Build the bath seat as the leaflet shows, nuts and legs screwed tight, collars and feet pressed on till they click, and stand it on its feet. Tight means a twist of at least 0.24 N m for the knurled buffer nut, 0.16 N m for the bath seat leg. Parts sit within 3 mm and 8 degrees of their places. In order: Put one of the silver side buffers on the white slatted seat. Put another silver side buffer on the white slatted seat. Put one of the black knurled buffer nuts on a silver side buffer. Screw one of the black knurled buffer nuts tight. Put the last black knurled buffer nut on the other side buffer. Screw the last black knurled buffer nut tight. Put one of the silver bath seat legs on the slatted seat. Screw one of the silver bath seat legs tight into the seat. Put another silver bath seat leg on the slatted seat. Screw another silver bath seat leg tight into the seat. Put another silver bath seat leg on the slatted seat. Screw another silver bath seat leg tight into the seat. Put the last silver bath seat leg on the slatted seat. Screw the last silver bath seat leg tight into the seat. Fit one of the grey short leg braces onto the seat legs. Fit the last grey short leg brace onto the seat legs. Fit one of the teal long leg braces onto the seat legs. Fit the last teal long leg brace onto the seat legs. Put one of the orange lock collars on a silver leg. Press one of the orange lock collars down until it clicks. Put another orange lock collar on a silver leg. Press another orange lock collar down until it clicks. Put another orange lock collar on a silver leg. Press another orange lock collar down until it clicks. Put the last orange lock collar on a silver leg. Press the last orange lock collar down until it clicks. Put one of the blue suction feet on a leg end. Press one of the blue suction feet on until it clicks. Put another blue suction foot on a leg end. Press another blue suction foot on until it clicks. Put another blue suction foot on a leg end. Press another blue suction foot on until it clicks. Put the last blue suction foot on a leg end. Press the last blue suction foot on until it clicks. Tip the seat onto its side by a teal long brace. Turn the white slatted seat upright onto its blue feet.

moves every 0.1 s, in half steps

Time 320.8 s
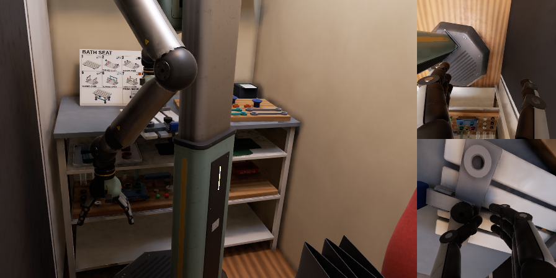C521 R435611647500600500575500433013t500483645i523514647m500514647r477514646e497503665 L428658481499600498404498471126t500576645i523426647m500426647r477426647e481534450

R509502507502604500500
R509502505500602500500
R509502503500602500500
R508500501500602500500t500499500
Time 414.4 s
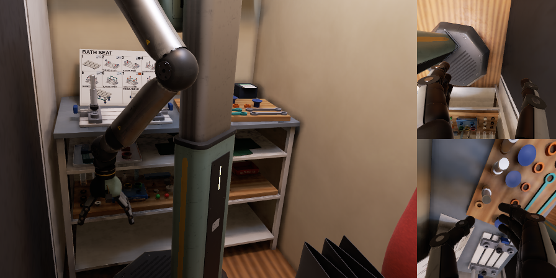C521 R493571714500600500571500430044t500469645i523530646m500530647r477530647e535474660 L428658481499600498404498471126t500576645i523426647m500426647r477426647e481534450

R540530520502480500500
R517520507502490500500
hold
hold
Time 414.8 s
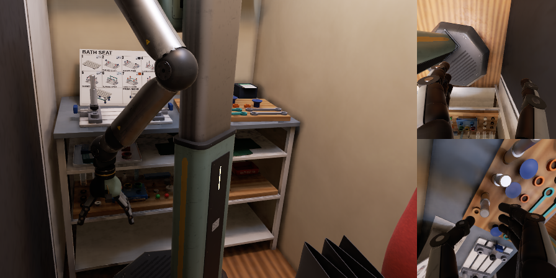C521 R496574716500600500576500435044t500469645i523530646m500530647r477530647e535475660 L428658481499600498404498471126t500576645i523426647m500426647r477426647e481534450

hold
hold
R498498498
R495498497
hold
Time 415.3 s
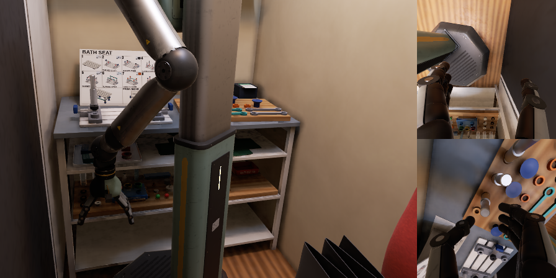C521 R496574716500600500576500435044t500469645i523530646m500530647r477530647e535475660 L428658481499600498404498471126t500576645i523426647m500426647r477426647e481534450

hold
hold
R498520502
R497544507
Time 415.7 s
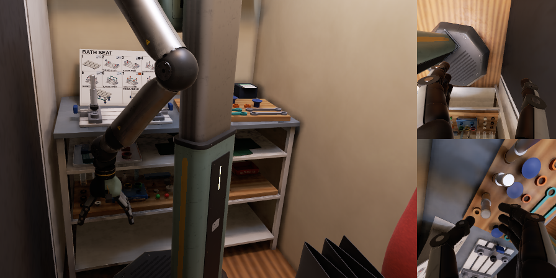C521 R496578716500600500576500435044t500469645i523530646m500530647r477530647e534475661 L428658481499600498404498471126t500576645i523426647m500426647r477426647e481534450

R499562504498500500500
R500574502
R500570500
R500560498e471520509
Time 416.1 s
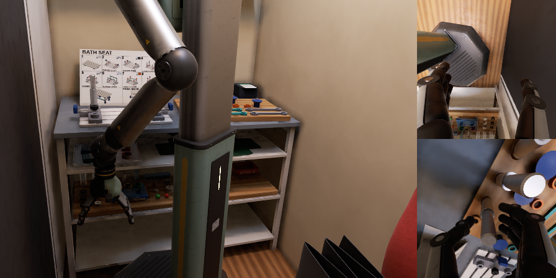C521 R495593717500600499576499435044t500469645i523530646m500530647r477530647e525476665 L428658481499600498404498471126t500576645i523426647m500426647r477426647e481534450

R500542498
R501530496
R500512498
R502502498502500500500
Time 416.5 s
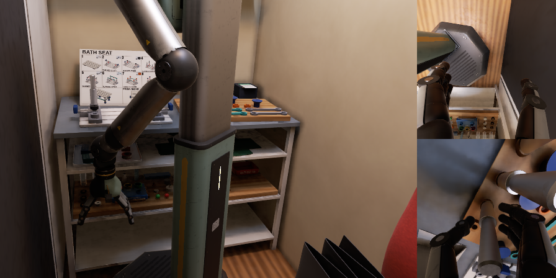C521 R495599717500600499576499435044t500469645i523530646m500530647r477530647e522479666 L428658481499600498404498471126t500576645i523426647m500426647r477426647e481534450

hold
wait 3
Rt500503500i500497500m500496500r500496500
Rt500506500i500493500m500493500r500493500
Rt500510500i500490500m500490500r500490500
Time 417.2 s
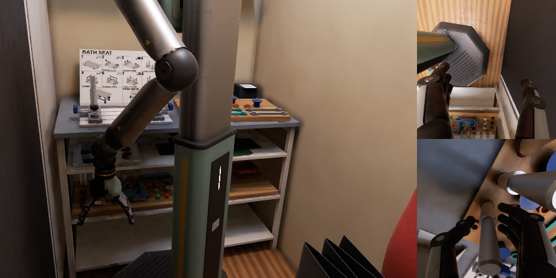C521 R495599717500600500576500435039t500471645i523528646m500527647r477527647e522478666 L428658481499600498404498471126t500576645i523426647m500426647r477426647e481534450

Rt500511500i500488500m500489500r500489500
Ri500493500m500493500r500493500
Rt500502499i500500499m500498499r500499499
Rt500504498i500501499m500495498r500500499
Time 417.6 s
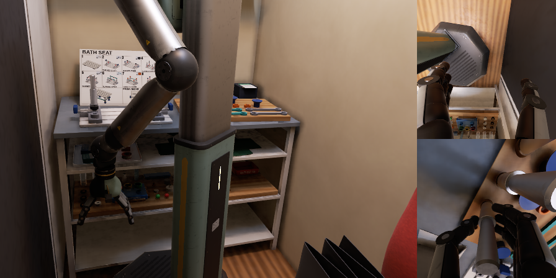C521 R496599717500600500576500435028t500478645i523519646m500523648r477518647e522478666 L428658481499600498404498471126t500576645i523426647m500426647r477426647e481534450

Rt500507497i500499499m500493497r500499499
R499490496r500498499
R499474496t500509497i500496499m500491497r500496499
R500464498t500508498
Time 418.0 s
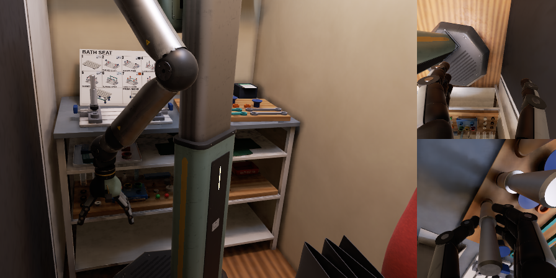C521 R495597717500600500576500435027t500479644i523518645m500523647r477517645e524478665 L428658481499600498404498471126t500576645i523426647m500426647r477426647e481534450

R502464498
R500472498m500489497
R499486496i500499500r500499500
Rr500499500
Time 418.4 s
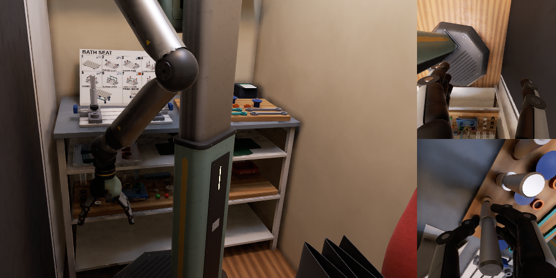C521 R495592717500600500576500435026t500480644i523516645m500524647r477515645e526476664 L428658481499600498404498471126t500576645i523426647m500426647r477426647e481534450

hold
hold
R490478489500494500500
R478462477500486500500
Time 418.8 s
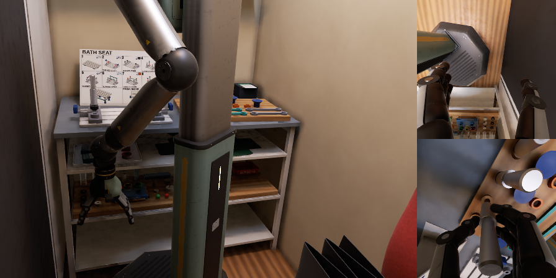C521 R494589716500600500578500437026t500480644i523515645m500524647r477514645e527476664 L428658481499600498404498471126t500576645i523426647m500426647r477426647e481534450

R455460454500470500500
R433468431500454500500
R416478418500444500500
R410486413500440500500
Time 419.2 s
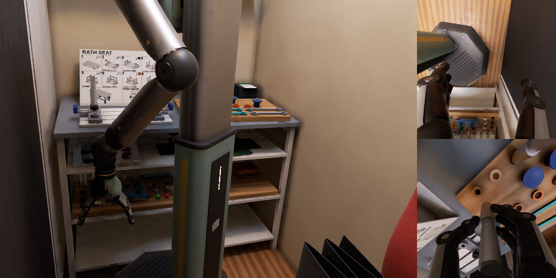C521 R479583700500600500595500469026t500480644i523515645m500524647r477514645e531475662 L428658481499600498404498471126t500576645i523426647m500426647r477426647e481534450

R407492411498440500500
R407498409498440500500
R407498409500438500500e449494522
R409496411500438500500e437496522
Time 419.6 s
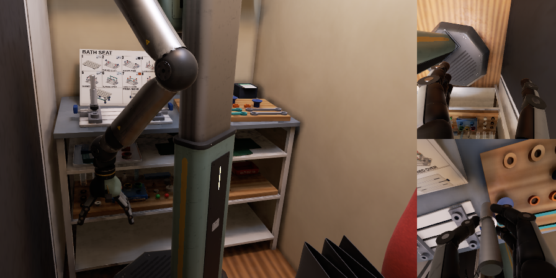C521 R459583681500600501599500515026t500480644i523515645m500524647r477514645e523475666 L428658481499600498404498471126t500576645i523426647m500426647r477426647e481534450

R405496409498438500500e427496523
R407500407498438500500e414500521
R405496409500438502500e408496518
R405496407500438500500
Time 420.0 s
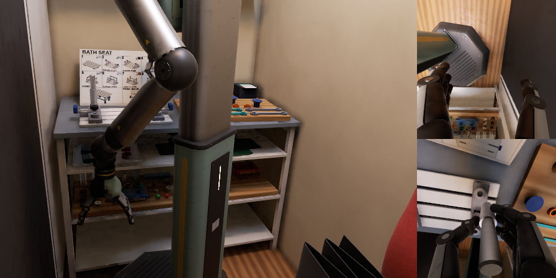C521 R438583660500600500580500559026t500480644i523515645m500524647r477514645e504474670 L428658481499600498404498471126t500576645i523426647m500426647r477426647e481534450

R405496407500438500500
R409498409498440500500
R406498405498438500500
R409496409500440500500
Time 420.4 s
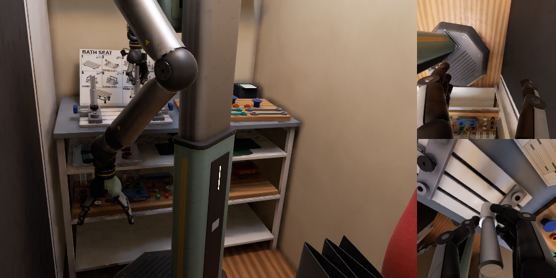C521 R418583640500600500545500589026t500480644i523515645m500524647r477514645e478475670 L428658481499600498404498471126t500576645i523426647m500426647r477426647e481534450

R407496407500438502500
R407498407500438502500e378496458
R409500407500438500500
R409504409500438500500
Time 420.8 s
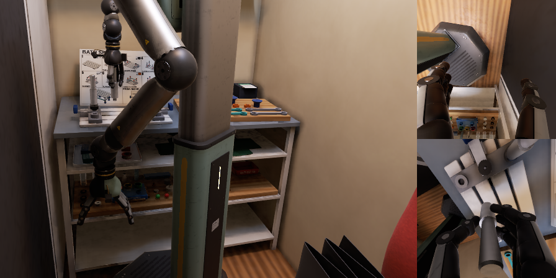C521 R398583620500600500499500600026t500480644i523515645m500524647r477514645e452474661 L427658481499600498404498471126t500576645i523426647m500426647r477426647e481534450

R418512417500444500500
R429520430500452502500
R452526451498468502500
R476528473500482502500
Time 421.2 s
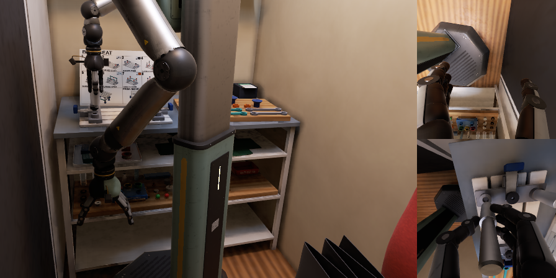C521 R384588607500600500469500595026t500480644i523515645m500524647r477514645e434477648 L427658481499600498404498471126t500576645i523426647m500426647r477426647e481534450

R493518491500492502500i500499500m500488497r500499500
hold
hold
R502498500
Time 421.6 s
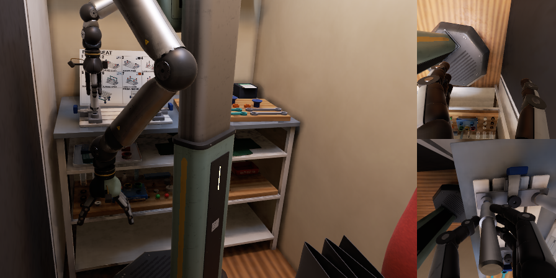C521 R384590606499600500466500594026t500480644i523515645m500524647r477513645e433479646 L428658481499600498404498471126t500576645i523426647m500426647r477426647e481534450

hold
R502502498
R502506498
R502510498502500500500
R502510498
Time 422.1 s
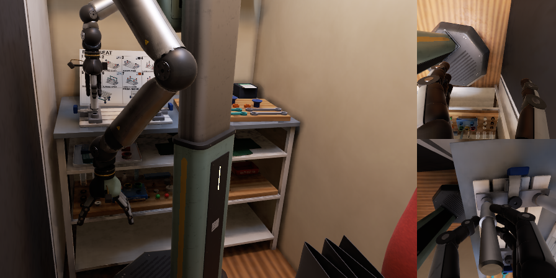C521 R384591606499600500466500594026t500480644i523515645m500524647r477513645e432480646 L427658481499600498404498471126t500576645i523426647m500426647r477426647e481534450

R502510498
R502510498
R502510498
R502508500
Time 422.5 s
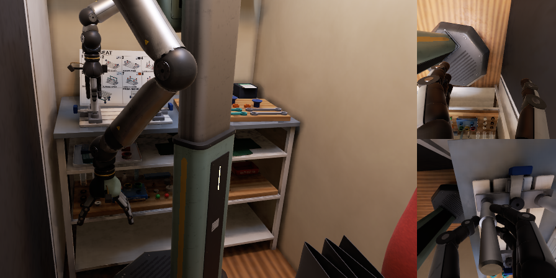C521 R384594606500600501466499594026t500480644i523515645m500524647r477513645e431482645 L427658481499600498404498471126t500576645i523426647m500426647r477426647e481534450

R502508500
R502510500
R502510500
R502498500
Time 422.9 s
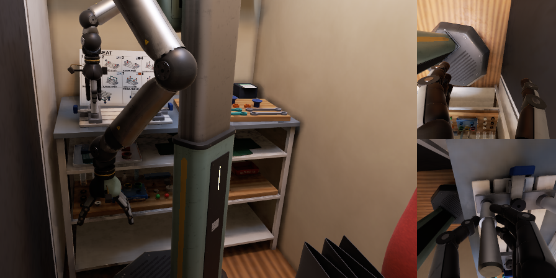C521 R383596606499600501466499594026t500480644i523515645m500523647r477513645e431483644 L427658481499600498404498471126t500576645i523426647m500426647r477426647e481534450

hold
Rm500487496
hold
hold
hold
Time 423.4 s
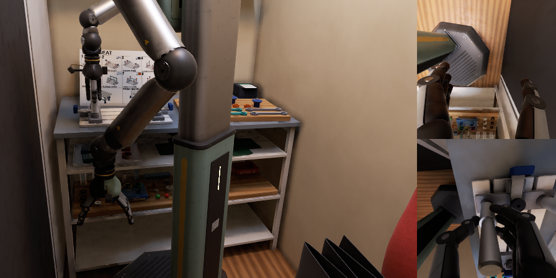C521 R383596606499600501466499594026t500480644i523515645m500523647r477513645e431483644 L427658481499600498404498471126t500576645i523426647m500426647r477426647e481534450

R502498500500508500500
R502498500500548500500
R502500500498590500500
R502500500498610500500
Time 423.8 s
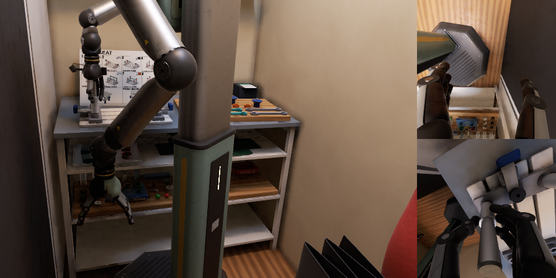C521 R383596606500600500511500599026t500479644i523515645m500523647r477513645e433486645 L427658481499600498404498471126t500576645i523426647m500426647r477426647e481534450

R502500500500612500500
R500500500502612502500
R502498502500614502500
R502498502500614502500
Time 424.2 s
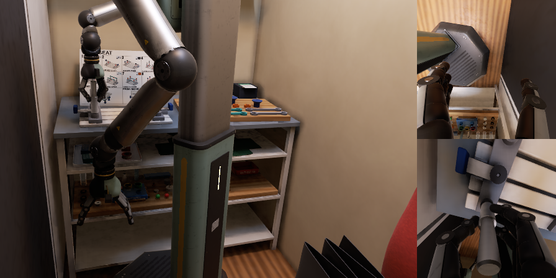C521 R383596606500600500583500556026t500479644i523515645m500522647r477513645e436492646 L427658481499600498404498471126t500576645i523426647m500426647r477426647e481534450

R502500502500612500500
R503500504500612500500e502506500
R503500504500614502500
R503500504500614502500e498496500
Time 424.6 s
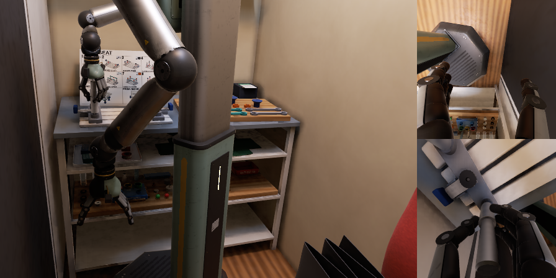C521 R383596606500600500597500475026t500479644i523515645m500522647r477513645e437496646 L427658481499600498404498471126t500576645i523426647m500426647r477426647e481534450

R505498503500614500500
R505500503500614500500e498494500
R505500503500612502500
R507498503500614502500e500496502
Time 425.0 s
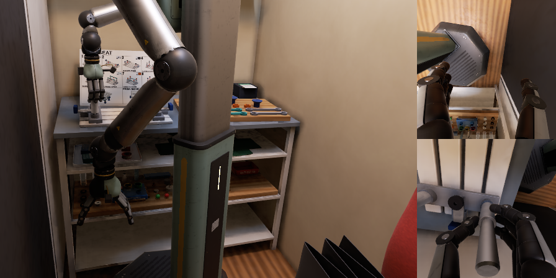C521 R383596607500600500544500410026t500479644i523515645m500523647r477513645e437496646 L427658481499600498404498471126t500576645i523426647m500426647r477426647e481534450

R507498503500614500500
R506500501500610500500e498500498
R506500499500612502500e500500500
R506498499500612502500e498496500
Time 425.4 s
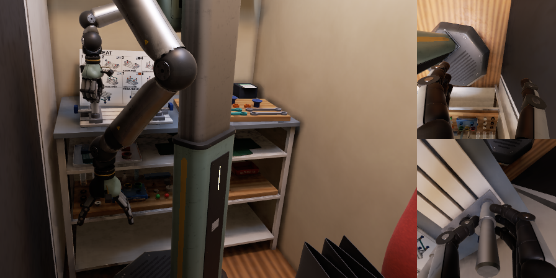C521 R384596607500600500461500408026t500479644i523515645m500523647r477513645e438496647 L427658481499600498404498471126t500576645i523426647m500426647r477426647e481534450

R506498499500612500500
R506498497500610500500e498498498
R506500497500612502500e496494499
R505500495500612502500e496494499
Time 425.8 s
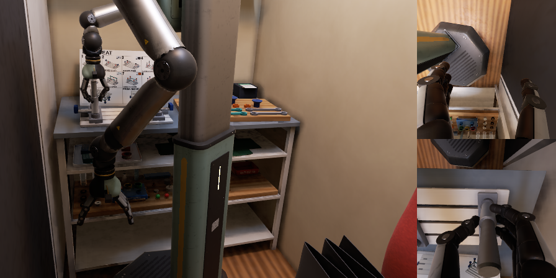C521 R384596607500600500405500468026t500480644i523515645m500523647r477513645e438495647 L427658481499600498404498471126t500576645i523426647m500426647r477426647e481534450

R503498495500612502500
R503498495500612500500e498500498
R503498495500604500500
R503498495500564500500
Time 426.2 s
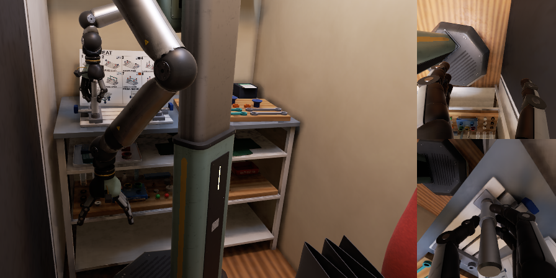C521 R384596606500600500411500545026t500480644i523515645m500524647r477513645e438496647 L427658481499600498404498471126t500576645i523426647m500426647r477426647e481534450

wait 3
Rt500503499m500493498
R502498498t500499500m500499500
Ri500501500m500501500r500501500
R502498498500500502500t500499500
Rt500499500i500502500m500501500r500502500
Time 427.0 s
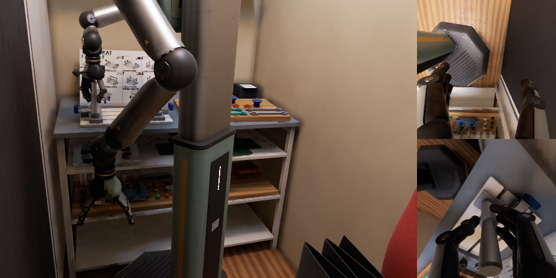C521 R384596606500600500412500548029t500479644i523515645m500526647r477514645e438497647 L427658481499600498404498471126t500576645i523426647m500426647r477426647e481534450

R502500500500500500500t500498500i500502500r500502500
Rt500495500i500506500m500504499r500506500
Rt500493500i500510501m500506499r500511501
Ri500510501m500505499r500511501
